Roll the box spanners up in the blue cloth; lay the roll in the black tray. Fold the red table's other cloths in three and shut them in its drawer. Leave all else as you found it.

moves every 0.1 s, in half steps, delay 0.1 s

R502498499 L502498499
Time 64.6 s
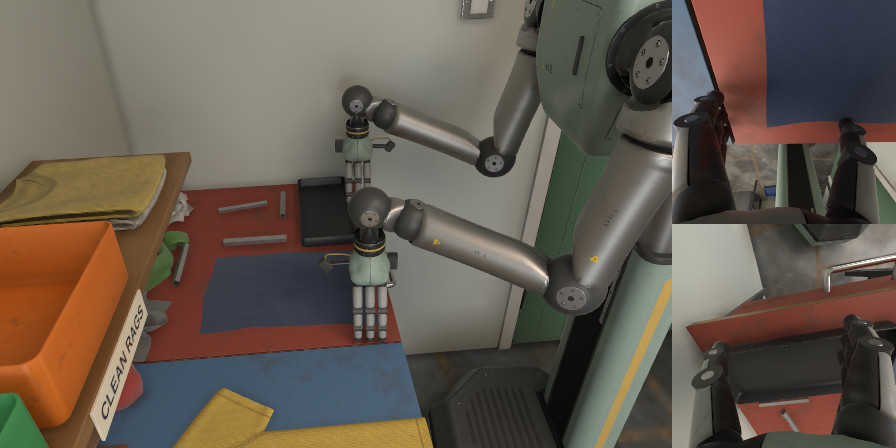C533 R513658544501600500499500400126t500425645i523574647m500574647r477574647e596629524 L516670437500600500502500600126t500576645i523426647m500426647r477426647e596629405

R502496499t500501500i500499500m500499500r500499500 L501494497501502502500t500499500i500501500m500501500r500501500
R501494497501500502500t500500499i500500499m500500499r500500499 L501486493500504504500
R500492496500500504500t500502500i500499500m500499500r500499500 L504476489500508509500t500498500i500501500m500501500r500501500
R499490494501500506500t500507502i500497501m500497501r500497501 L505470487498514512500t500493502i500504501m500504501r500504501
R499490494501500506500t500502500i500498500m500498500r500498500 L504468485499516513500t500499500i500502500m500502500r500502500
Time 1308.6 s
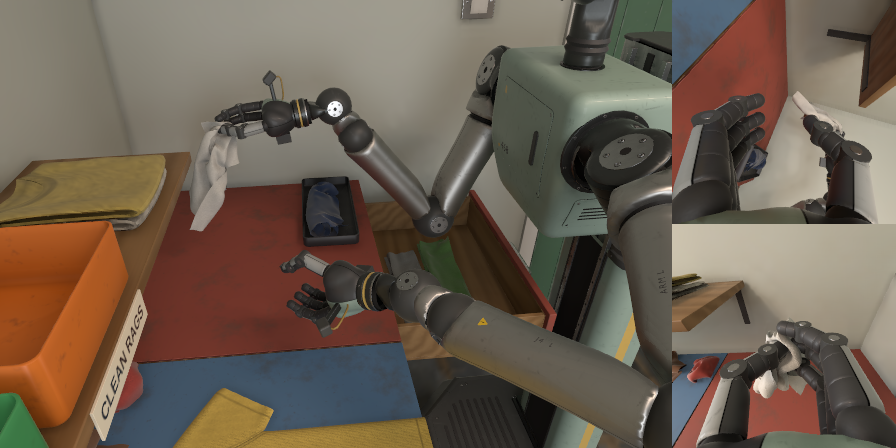C533 R442596494402514487487500599000t500497641i523501643m500514647r477502643e557656502 L483635416420531552470405509044t500532645i523470647m500470647r477470647e583598316

R503496501
R503490501e498490501 L503490503e498492501
R503478503e500478500 L503476503e498480501
R503464503e500466500 L503464501e498466501
R503454503e496458501 L503454501e498458501
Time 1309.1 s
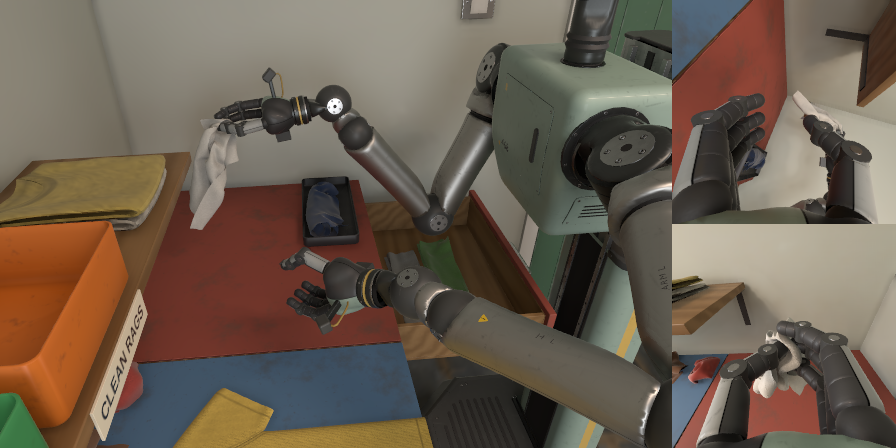C533 R442593494402514487487500599000t500497641i523501643m500514647r477502643e557654502 L483633416420530552470405509044t500532645i523470647m500470647r477470647e583596316

R503444501e490452501 L501444502e498454501
R501450502e494454500 L501450504e498456501
R501456504e497456499 L503454503e498458501
R503458503e500458500 L503456501e498458501
R503456503e498458501 L503456501e498460501
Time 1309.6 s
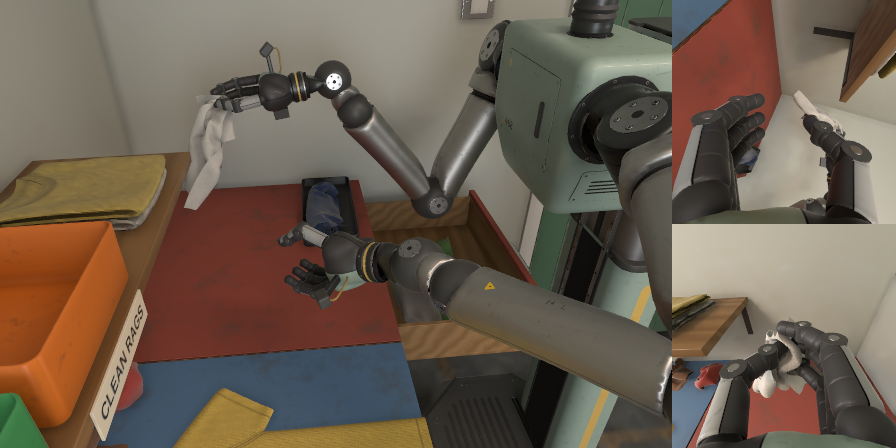C533 R442581494402514487487500599000t500497641i523501643m500514647r477502643e556642502 L483620416420531552470405509044t500532645i523470647m500470647r477470647e583584316

R503458501e500460500 L501458502e496462501
R503456501e497458499 L501456504e496460501
R503460501e499458498 L503460503e496460501
R503462503e502460499 L503462503e498462501
R503460503e500458500 L503458501e498462501
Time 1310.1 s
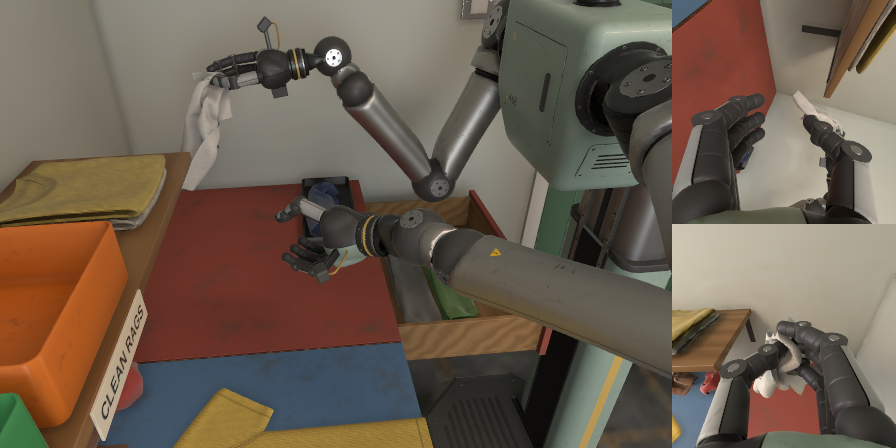C533 R442569494402514487487500599000t500497641i523501643m500514647r477502643e556631502 L483609416420531552470405509044t500532645i523470647m500470647r477470647e583572316

R503458503e499458498 L503460501e498462501
R501466502e506462498 L503468501e496466501
R501482502e508474498 L501480504e497478503
L501492504
hold
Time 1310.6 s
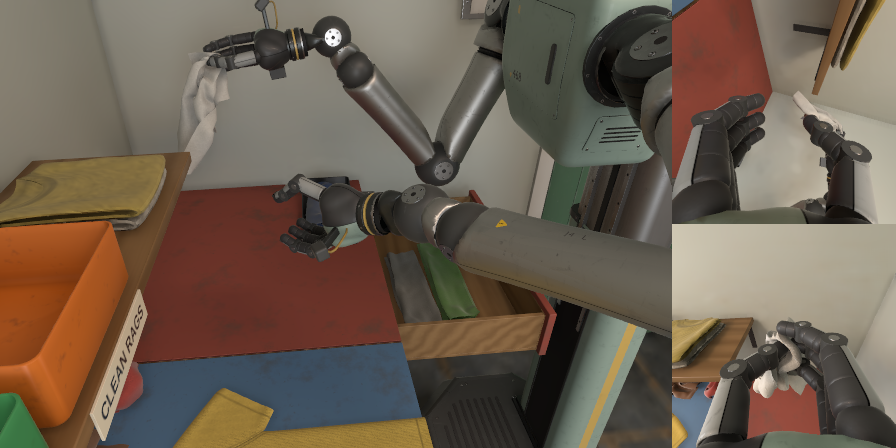C533 R442561494402514487487500599000t500497641i523501643m500514647r477502643e557621502 L483600416420531552470405509044t500532645i523470647m500470647r477470647e583563316

hold
R503496503
hold
hold
B496500500
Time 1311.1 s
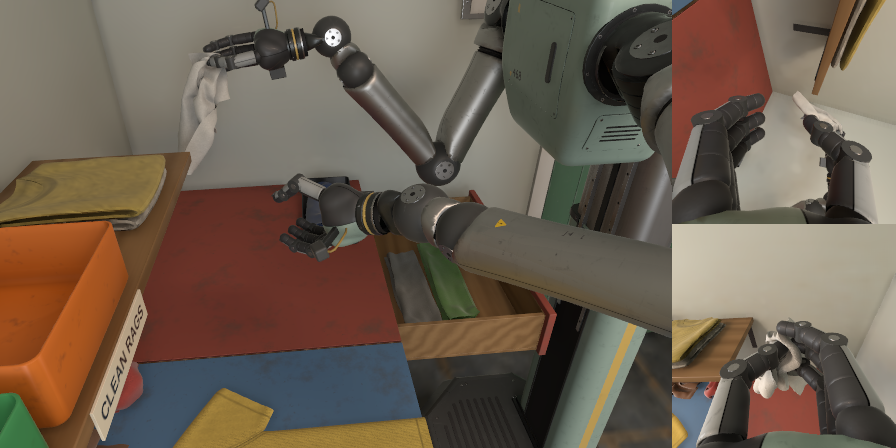C533 R442561494402514487487500599000t500497641i523501643m500514647r477502643e557621502 L483601416420531552470405509044t500532645i523470647m500470647r477470647e583563317

B486500500
B473500500
B461500500
B452500501
B444500501
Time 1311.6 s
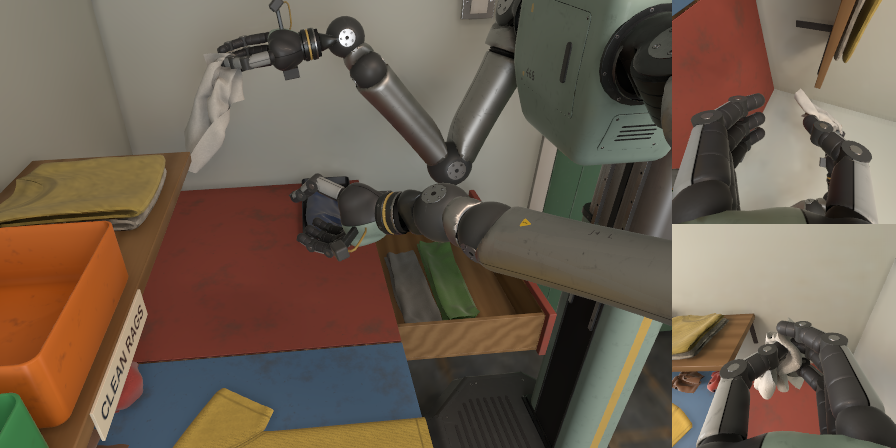C533 R451561495402514487487500599000t500497641i523501643m500514647r477502643e568621503 L493601417420531552469405509044t500532645i523470647m500470647r477470647e594563317

B439500501
B436500500
B435500500
B437500500
B441500501
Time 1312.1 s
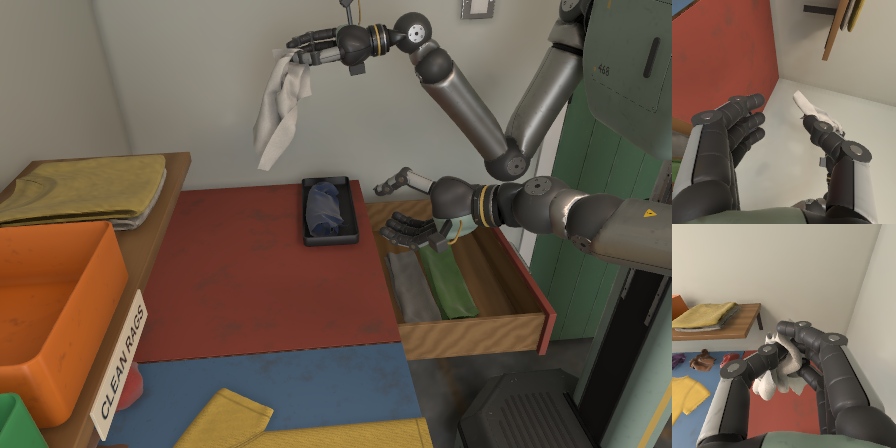C533 R485561498402514487486500599000t500497641i523501643m500514647r477502643e600621505 L526600420420530551470405509044t500532645i523470647m500470647r477470647e626563320

B449500501
B457500501
B467500500
B479500500
B491500500
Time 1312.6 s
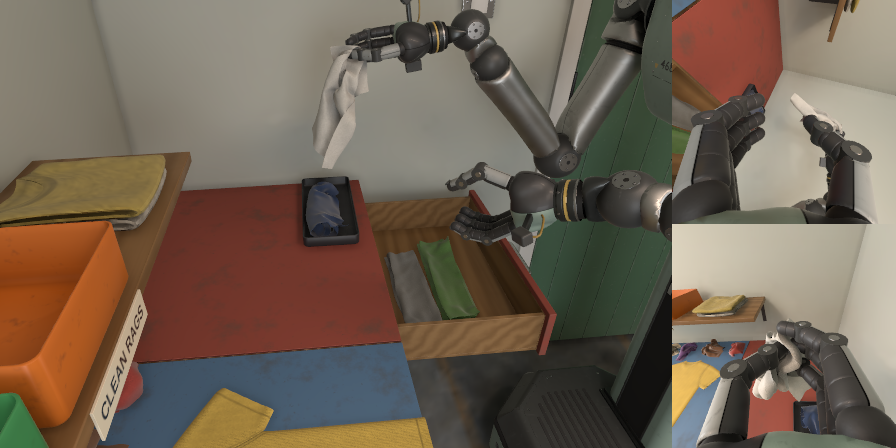C533 R513560500402514486486500599000t500497641i523501643m500514647r477502643e628621508 L554600422420530551470405509044t500532645i523470647m500470647r477470647e654563323

hold
hold
hold
hold
hold
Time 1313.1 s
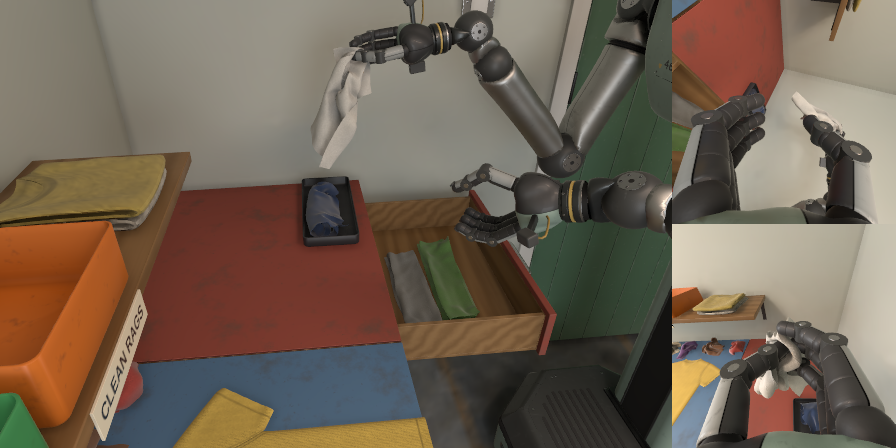C533 R512561500402515486486500599000t500497641i523501643m500514647r477502643e628621508 L554601422420531551469405509044t500532645i523470647m500470647r477470647e654563323

hold
hold
hold
L501498502
hold
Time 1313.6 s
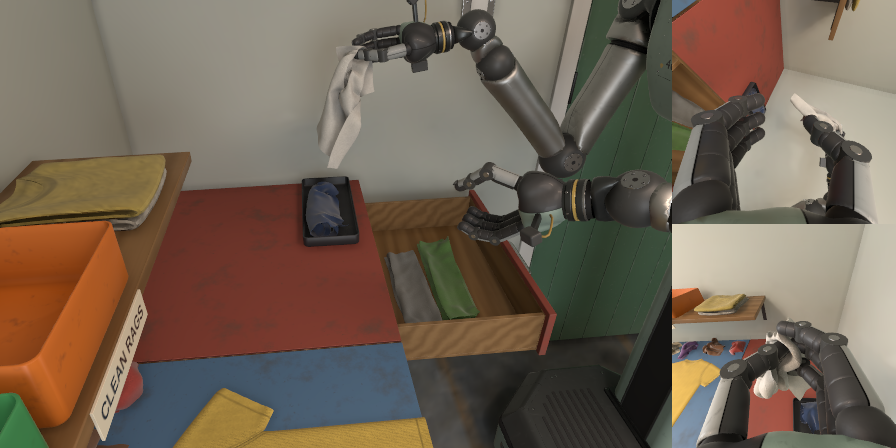C533 R513561500402514486486500599000t500497641i523501643m500514647r477502643e628621508 L555601422420531551470405509044t500532645i523470647m500470647r477470647e655563323

hold
L503498503
hold
hold
hold
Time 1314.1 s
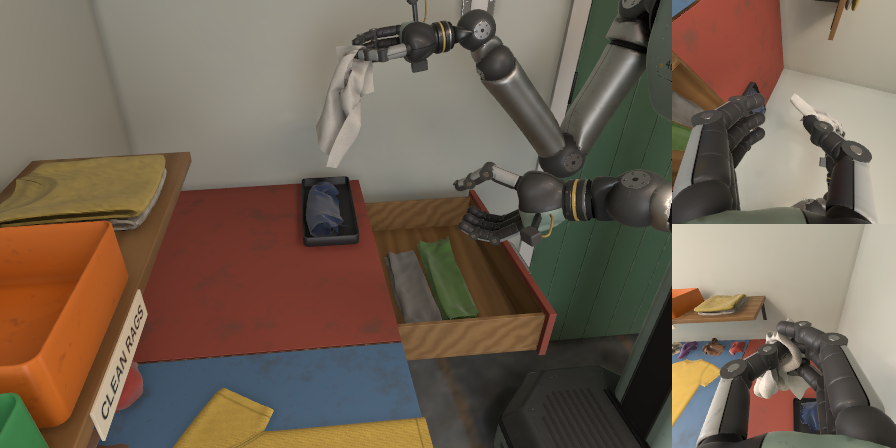C533 R513561500402514486486500599000t500497641i523501643m500514647r477502643e628621508 L555600422420531551470405509044t500532645i523470647m500470647r477470647e655563323

hold
hold
hold
hold
hold
